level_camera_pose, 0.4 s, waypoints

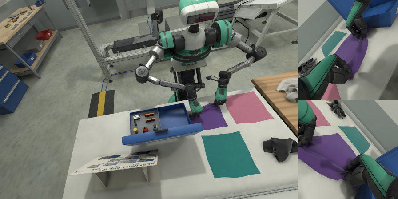R 221 905 535, -1 100 0, 41 0 -91, 0, tips 16 41 123, 22 53 126, 4 52 125, -13 48 122, -27 49 110. L 379 904 617, -1 100 0, 29 1 96, 0, tips 17 -43 124, 20 -56 125, 7 -48 126, -12 -47 122, -28 -49 109. Base. Camera 1781, -11 78 61, 99 14 0
R555726384499600500541500409000t500500500i500500500m500500500r500500500l500500500 L595726404499600500529501596000t500500500i500500500m500500500r500500500l500500500 B500500500

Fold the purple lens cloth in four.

R555726386499600500541500409055t499466501i499527500m500527501r499536500l500537500 L595726405499600499529501596043t497528500i501478500m497473500r500474500l500472501
